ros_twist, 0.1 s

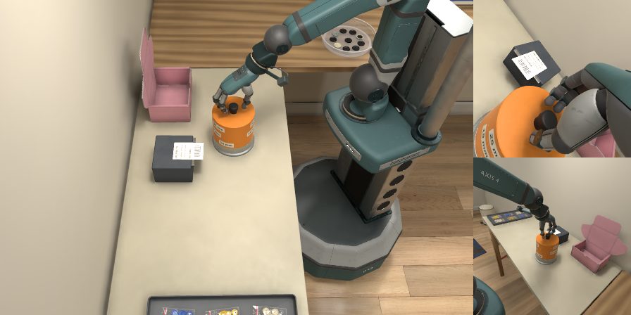R 467 -68 960, 1 -4 -100, 99 -15 1, 41, tips 16 19 125, 22 74 125, 3 76 125. Base. Camera 824 740 1904, -25 -54 -80, -92 40 1

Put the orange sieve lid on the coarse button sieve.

twist: {linear: {x: -0.001, y: 0.001, z: 0.084}, angular: {x: 0.00, y: 0.00, z: 0.00}}
gripper: {position: 0.068}
thumb: {thumb_x: 0.000, thumb_y: 0.000, thumb_z: 0.000}
index: {index_x: 0.000, index_y: 0.000, index_z: 0.000}
middle: {middle_x: 0.000, middle_y: 0.000, middle_z: 0.000}
cmd_vel: {linear: {x: 0.000, y: 0.000}, angular: {z: 0.00}}
